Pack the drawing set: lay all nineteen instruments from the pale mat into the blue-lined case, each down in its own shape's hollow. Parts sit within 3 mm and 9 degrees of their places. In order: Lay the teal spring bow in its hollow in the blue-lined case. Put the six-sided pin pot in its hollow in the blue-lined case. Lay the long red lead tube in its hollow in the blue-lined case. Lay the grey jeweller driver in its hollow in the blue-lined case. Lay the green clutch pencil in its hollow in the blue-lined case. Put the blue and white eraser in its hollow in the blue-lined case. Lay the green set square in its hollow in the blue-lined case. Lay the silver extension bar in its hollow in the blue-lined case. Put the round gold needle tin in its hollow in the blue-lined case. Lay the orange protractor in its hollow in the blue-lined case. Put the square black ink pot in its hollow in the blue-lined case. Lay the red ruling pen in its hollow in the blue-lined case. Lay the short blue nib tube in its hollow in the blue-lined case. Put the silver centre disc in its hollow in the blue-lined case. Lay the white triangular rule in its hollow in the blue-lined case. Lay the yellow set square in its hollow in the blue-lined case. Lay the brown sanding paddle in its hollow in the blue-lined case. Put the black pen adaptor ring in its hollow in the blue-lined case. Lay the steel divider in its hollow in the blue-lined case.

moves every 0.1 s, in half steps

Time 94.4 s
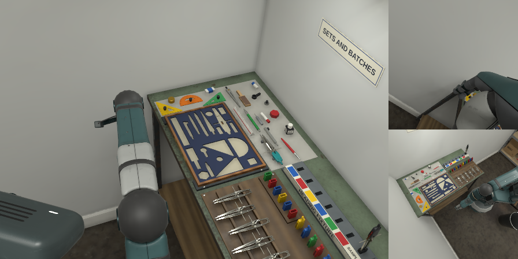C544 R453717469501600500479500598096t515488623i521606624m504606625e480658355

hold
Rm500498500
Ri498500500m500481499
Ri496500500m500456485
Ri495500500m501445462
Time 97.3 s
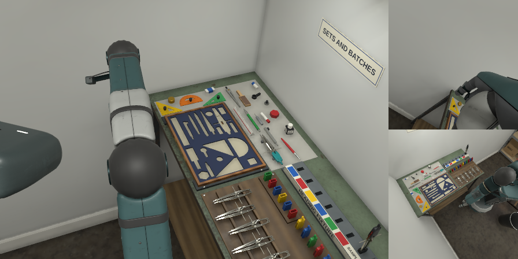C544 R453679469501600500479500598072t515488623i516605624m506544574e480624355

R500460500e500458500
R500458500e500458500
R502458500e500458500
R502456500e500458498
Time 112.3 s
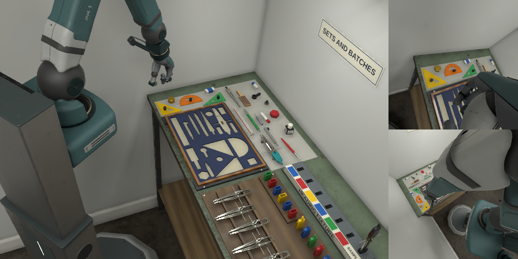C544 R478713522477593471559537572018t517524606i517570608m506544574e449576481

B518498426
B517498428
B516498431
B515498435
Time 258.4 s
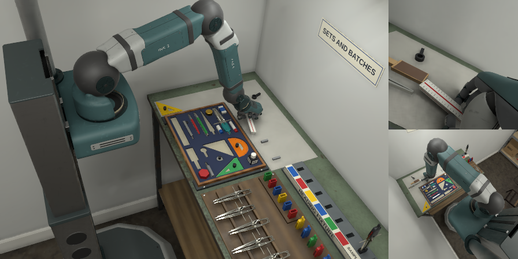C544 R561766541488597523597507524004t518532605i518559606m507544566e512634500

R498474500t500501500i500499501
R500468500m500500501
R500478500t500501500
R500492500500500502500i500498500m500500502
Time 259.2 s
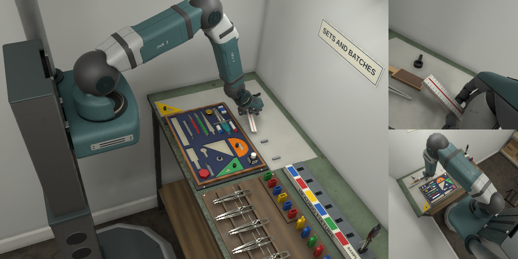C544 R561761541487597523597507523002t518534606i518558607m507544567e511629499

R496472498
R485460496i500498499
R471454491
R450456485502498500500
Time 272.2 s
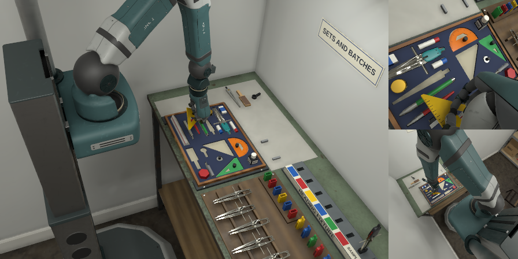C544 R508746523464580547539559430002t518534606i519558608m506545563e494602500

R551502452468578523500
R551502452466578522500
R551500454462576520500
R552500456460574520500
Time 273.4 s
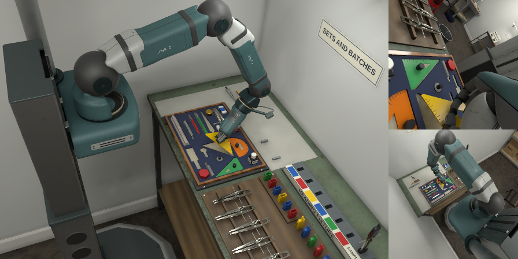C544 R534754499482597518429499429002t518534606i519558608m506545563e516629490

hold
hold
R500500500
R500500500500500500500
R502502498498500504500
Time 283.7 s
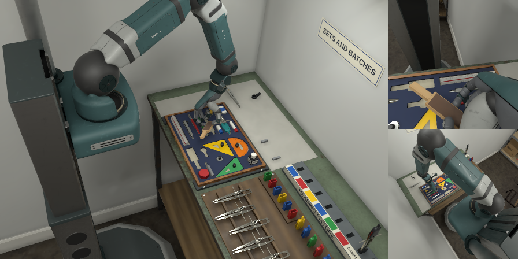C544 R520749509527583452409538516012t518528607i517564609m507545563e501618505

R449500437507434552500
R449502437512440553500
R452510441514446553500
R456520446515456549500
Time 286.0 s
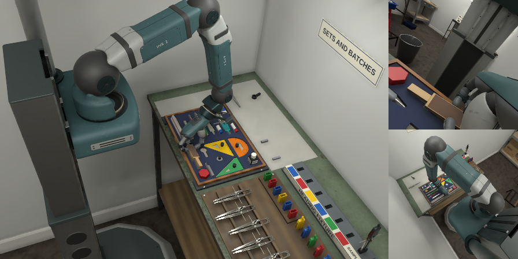C544 R504762492497598479410488459012t517528607i518565609m507545563e509630502

R500514500t500505498i501493497
Rt500502499i500497499
R500504500t500499500i500501500
Rt500496500i500504500
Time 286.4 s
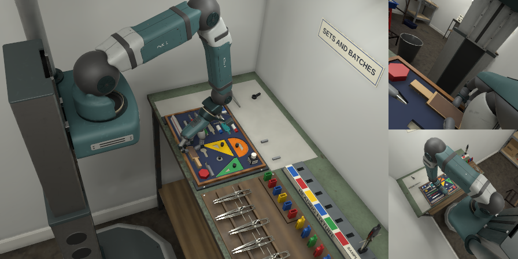C544 R504763492497598479410488459013t517527607i518565609m507545563e509632503

Rt499494502i499506500
Rt499496500m500500501
Rt500498500m500499503
Rt500499499
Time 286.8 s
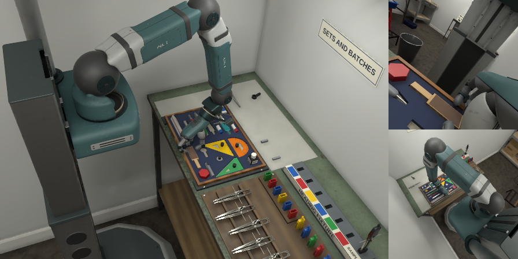C544 R504763492497598479410488459019t516523607i517571609m507544565e509632502

hold
Rm500500501
hold
Ri500500499m500500502
Rm500500505
R500496500t500501500m500500506
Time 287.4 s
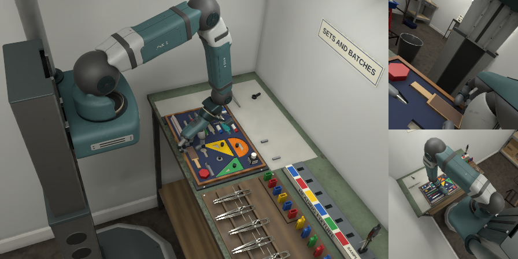C544 R504763492497598479410488459019t516523606i517571608m507544569e509632503

R500482500m500500505
R502466502500500498500i500499500m500500504
R514462515501504490500t500502499i500497499m500500501
R525468530500508480500t501500500i500499500m500500501
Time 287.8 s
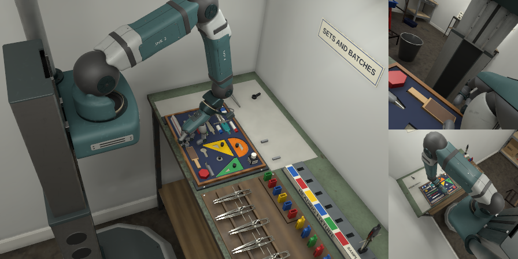C544 R507757494502598479408493461017t517525606i517569607m507544573e508626502

R539480548501514468500t500502499i500498499
R551492563506522457500t500500501i500501500
R558498572509528451500
R560500576513532450500t500499500
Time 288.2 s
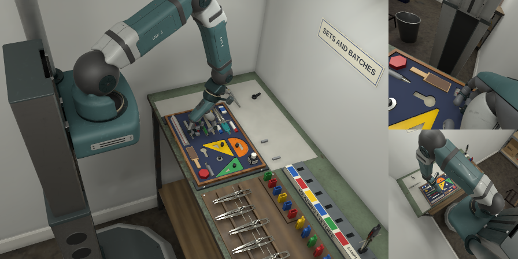C544 R518755508529594481406525478017t517525607i517569607m507544574e503619505

R565500578517536454500
R564500576519538456500
R564500574524540459500
R566500573526540461500i500499500
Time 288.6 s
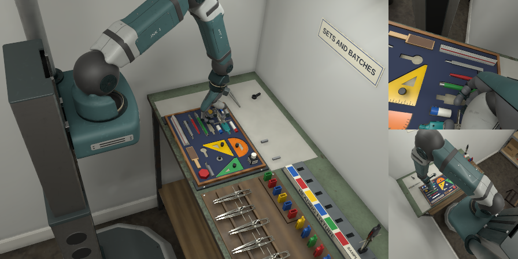C544 R533755526552583482417554511017t517525606i517570607m507544574e500617507

R566500575530542463500
R565498578535542466500
R562500576537542470500
R564500576539542472500
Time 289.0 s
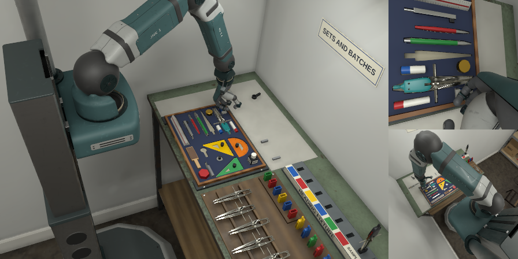C544 R547754542565574483441564550017t517525606i517569607m507544574e499620509

R565500578543542473500
R565500580546542477500
R563500578548540481500
R562502576550538483500
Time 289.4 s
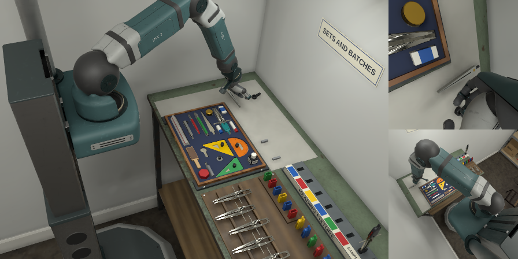C544 R562753560571569486471547583017t517525606i517569607m507544574e500627511

R558502570549532485500
R553504565547528487500
R544514554541522492500
R533524543533516492500
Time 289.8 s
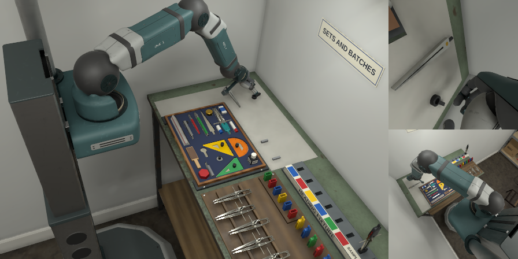C544 R573755573574567493492519598017t517525606i517569607m507544574e502638513

R519532526520510496500
R507534511510504497500
R502524502
hold
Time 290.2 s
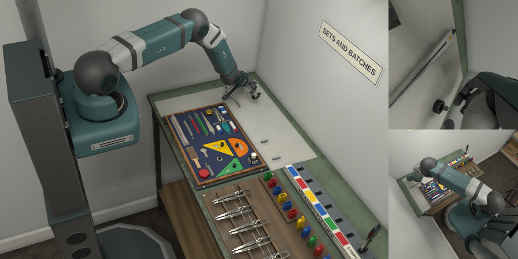C544 R575761576575566496495512599017t517525606i517569607m507544574e503648513

hold
hold
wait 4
R500508498500500498500
R500514496500498496500
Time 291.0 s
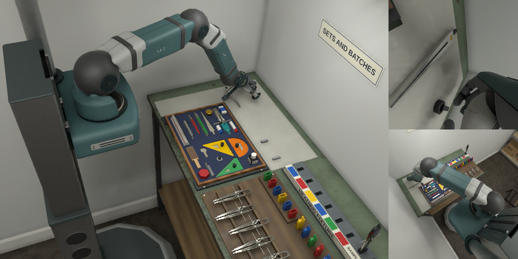C544 R575761576575566496495512599017t517525606i517569607m507544574e503649513

R500518496
R500518498
R498516500
R500510500t501504500i501496500
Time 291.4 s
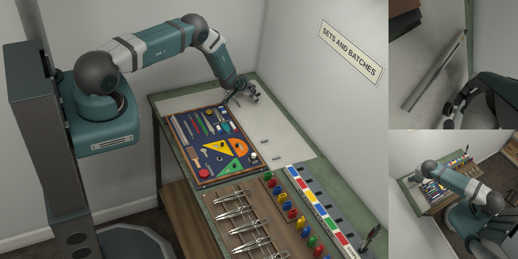C544 R574765575576565496494512599017t517525606i517569607m507544574e503652513

R500506500
Ri500496500
Rt500503500i500496500
Ri500496500
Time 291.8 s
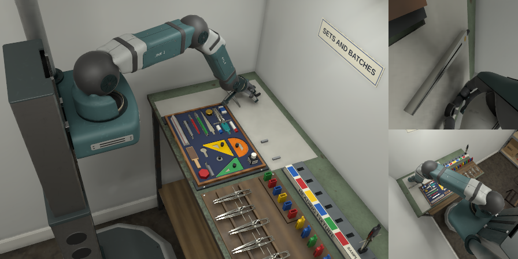C544 R575766575576565496494512599010t518529606i518564607m507544574e503653513

Rt500502500i501495500
Rt500499499i500499499
Rt500502499i500498499m500500497
R500500500500500502500
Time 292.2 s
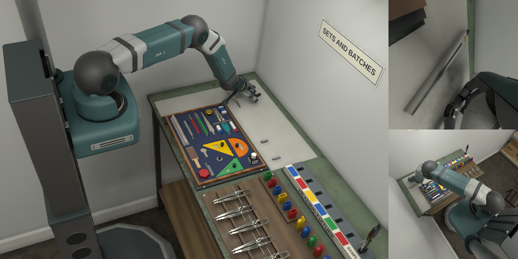C544 R574766575576565496494512599009t517529606i518562607m507544573e503653513

R500500500501506510500t501504499i501497499m500500497
R502500500500512520500i501496498m500500497
R502500500501516526500i501495498m500500497
R500500500501518528500m500500497
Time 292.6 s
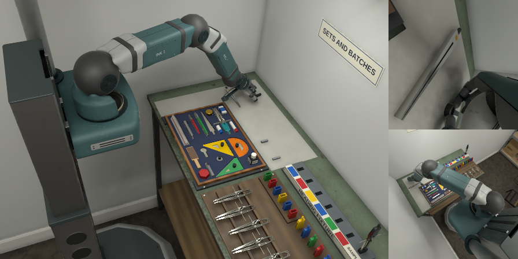C544 R574766575567574491501512599007t518531606i518562608m507544569e503652513

R500500500501522530500t500501500i500496499m500500497
R502502500501526532500i500497499
R502502500503530532500
R502502498505532530500m500500501
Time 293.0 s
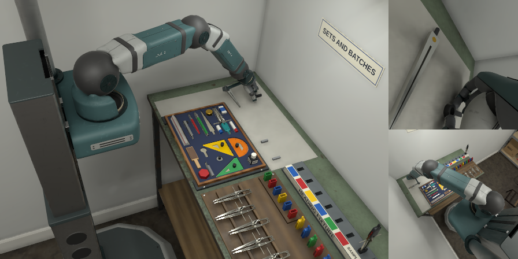C544 R574766575545587482517512598007t518531606i518562608m507544566e503653512

R500502498507532527500
R500502500509534525500i501496498
R502502500511536525500i501495498m500500499
R502502500510536523500t500502499m500501498
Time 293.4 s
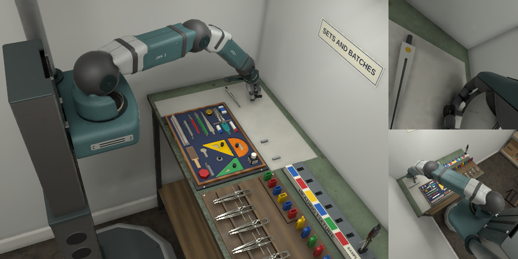C544 R573767574521595478539512591007t518531606i518562608m507544567e504656511

R500502500510536521500
R500502498512538519500m500501498
R502504498514538519500i501494498m500500498
R502504498514538517500m500500498
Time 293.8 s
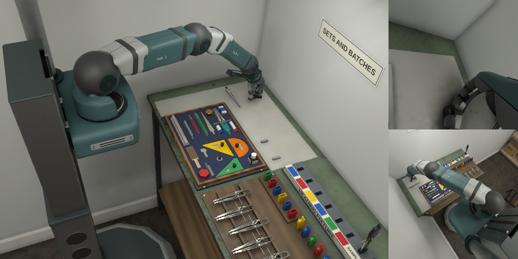C544 R572767574501599484561512578008t518531606i518562608m507545564e505658510

R500504498514538515500
R500504498516538514500
R500504498517538512500
R500504498517538512500
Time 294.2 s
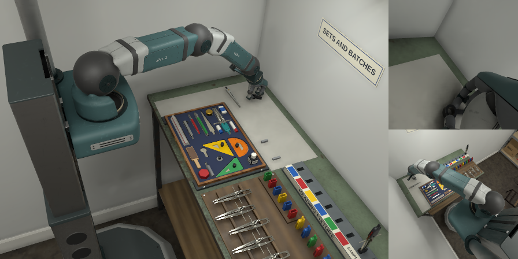C544 R572767575487599497580512559008t518531606i518562608m507545563e506658510

R500504498517536512500
R500504500517534510500
R500504498517530506500
R500504498517526504500
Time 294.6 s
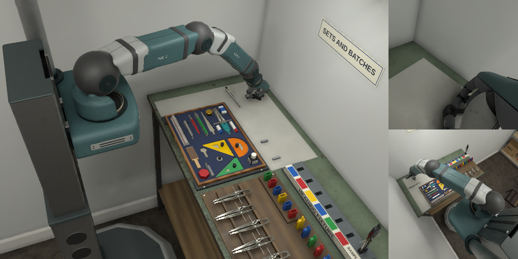C544 R571767575481597514591513538008t518531606i518562608m507545563e506656509

R500504498515522504500
R500500500513518505500
R500488500508512503500
R498472498
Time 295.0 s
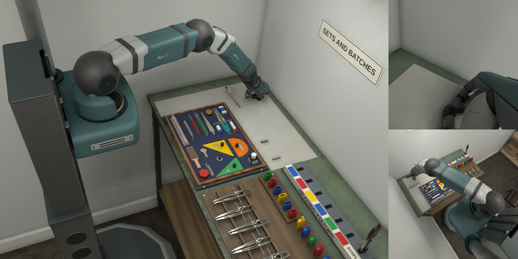C544 R571766575480595525596513526008t518531607i518562608m507545563e506653509

R491456487502502500500
R484454478
R488472483
R495490494500500500500
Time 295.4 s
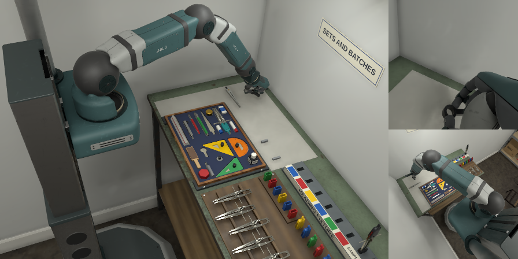C544 R569758572481595527596512525008t518531607i518562608m507545563e506642509

R500500500
hold
R497498494
R479488470502504500500
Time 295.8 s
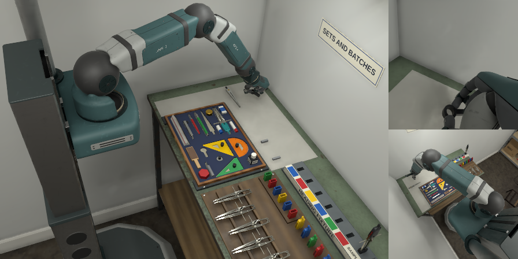C544 R569758572481595527596512525008t518531607i518562608m507545563e507641508

R460476444504510502500
R446478425506512501500
R441488418506514501500
R441498416506514501500
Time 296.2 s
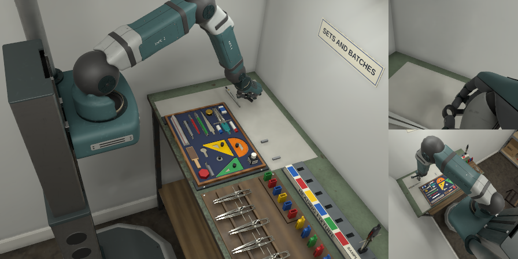C544 R559754557483593532598512517008t518531607i518562608m507545563e506626505

R439500414506514501500
R439500414506514501500
R439500414506516501500
R439502414506516501500
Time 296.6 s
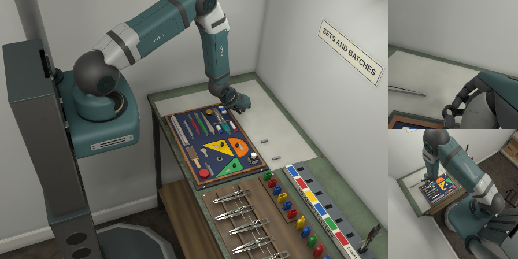C544 R546754538487591539599511507008t518531607i518562608m507545563e506619500

R439502416506516501500
R439502416508518501500
R441502414508518501500
R441502414506518499500
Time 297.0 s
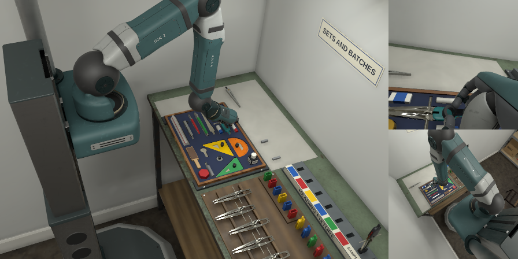C544 R533754520492589546599512494008t518531607i518562608m507545563e509617495

R441502416506520499500
R443502422506520501500
R450504427506520501500
R457508438506518499500
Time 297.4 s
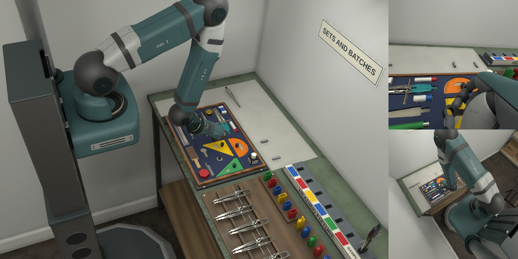C544 R521754502499586551597512480008t518531607i518562608m507545563e514622489

R464514449504514500500
R477524468502508500500
R488530483500504500500
R495520492500502500500
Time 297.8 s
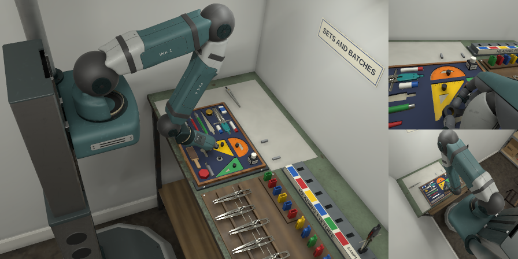C544 R516759495503585552596512474008t518531607i518562608m507545563e518631486

hold
hold
hold
hold
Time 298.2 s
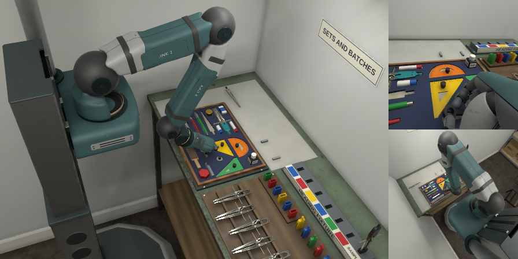C544 R516759495504585552596513473008t518531607i518562608m507545563e519632486

R500502500496498502500
R500502498492496505500
R500502498493494507500
R500504498495496507500
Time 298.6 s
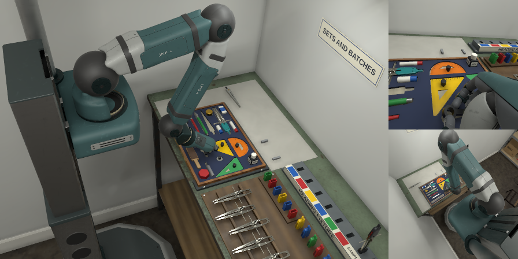C544 R515760494499587549596515476008t518531607i518562608m507545563e518630486

R502508500496498502500
R502514500
R500514500
R500512500i501496497
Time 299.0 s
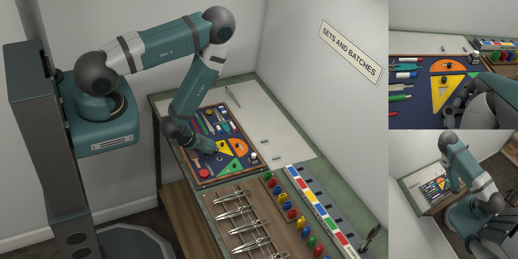C544 R516763494498588548596515476007t518531607i518561608m507545563e519632486

Rt500501500i500499500
Rt500499500i500502501
Rt500496501i499504501
Rt499494501i499506500
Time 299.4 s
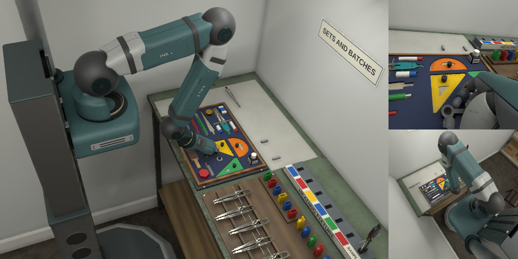C544 R516763494498588548596515476011t518528607i518564608m507545563e519632486

Rt499496500i499506500m500499505
Ri499504499m500498507
Rt500500499i500503499m500499507
Rm500500506
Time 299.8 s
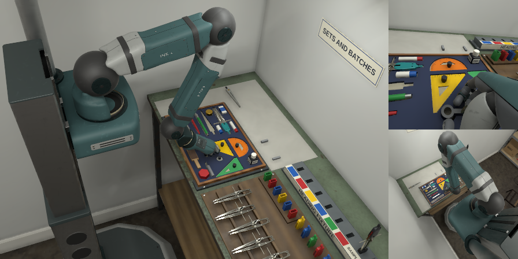C544 R516763494498588548596515476016t517525607i517569607m507543570e519632486

Ri500500501
Ri500499501m500500503
Ri500499500
hold
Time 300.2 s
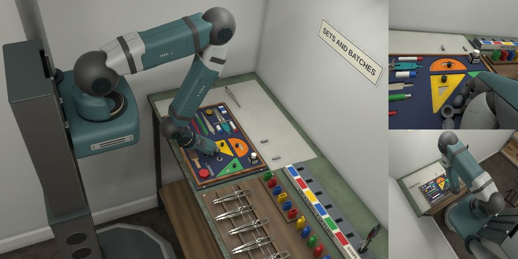C544 R516763494498588548596515476015t517525606i517568608m507543574e519632486

hold
hold
R500500502496492498500t500499500i500501500m499501500
R500500504490486497500
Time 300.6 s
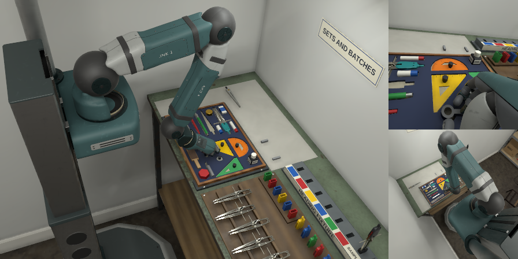C544 R516763494497589546597514479016t517525606i517569608m506544574e519632486

R500500504487480495500
R500500504485476494500
R501500506483472492500
R501498506481470492500
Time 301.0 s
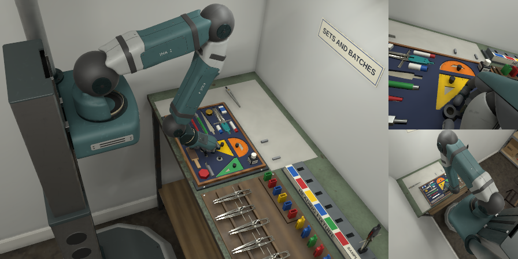C544 R516763495495594534600507497017t517525606i517569608m506544574e518631487

R501498506481472492500
R501500506483474492500
R501500506485476492500
R500500504487478493500
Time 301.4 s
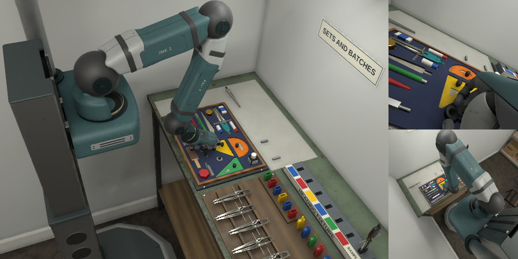C544 R516763495495598521599501516017t517525606i517569608m506544574e517629488

R500500504489482495500
R498500502492488497500
R498500502496494498500
hold
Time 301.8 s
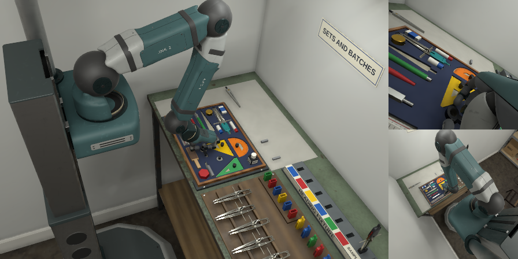C544 R516764496496599516597500523017t517525606i517569608m506544574e516628489

hold
R500500500500500500500t500505500i500495500
hold
Ri500495500
Rt500502500i501495500
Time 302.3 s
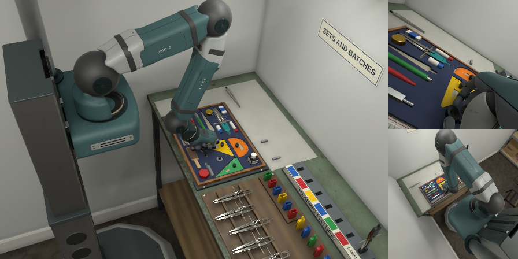C544 R516764496496599516597500524011t517529606i517565608m506544574e516628489

Ri501495500
Rt500498500i500499500
Rt500500499i500498499m501500499
Rt500502498i500498498m501500497
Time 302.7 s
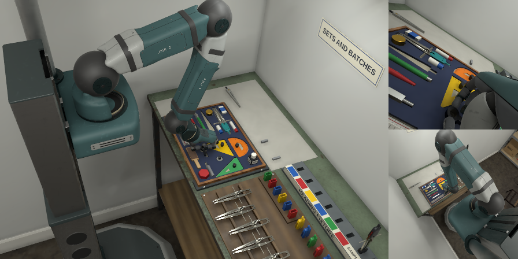C544 R516764496496599516597500523010t517528606i518563608m506544574e516628489

R500500500500498500500t500504498i500496498
R502498498494492499500m500500497
R502498498490484497500i501496499m500500497
R500498496487482495500t500501500i500497499m500500497
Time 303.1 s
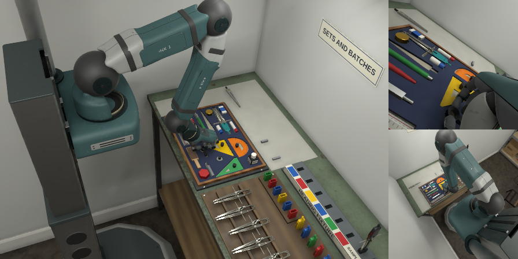C544 R516763495496599511596500529008t518530606i518563608m507544570e516627489

R500498498487482495500m500500497
R502498498492488497500
hold
Rm500500501
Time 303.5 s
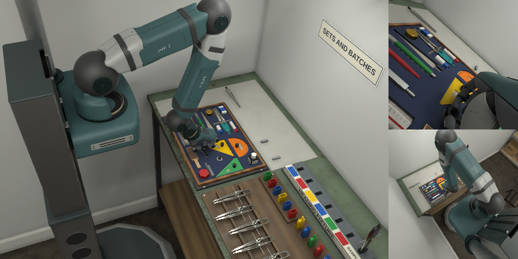C544 R516763495498600505593500537008t518530606i518563608m507544567e516626489

hold
R498500500
R498500502496492498500
R496500502492486497500
R498502502494488497500
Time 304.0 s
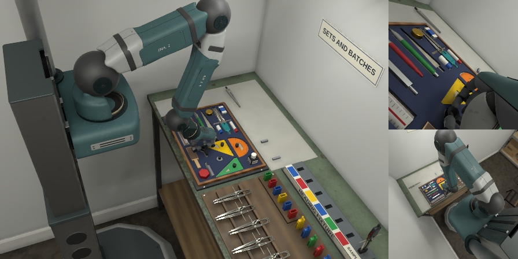C544 R516763495500600501590500543008t518530606i518563608m507544568e515626490

R498504500
R500504500
R500504500i501498499
Ri500499500
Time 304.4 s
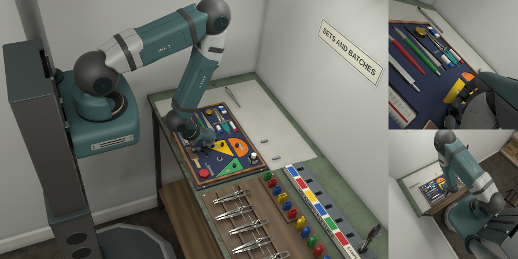C544 R516764495500600501590500544008t518530606i518563608m507544568e515627490

Rt500499500i500501500
Rt500496501i500503500
Rt499495501i499505500
Rt499497500
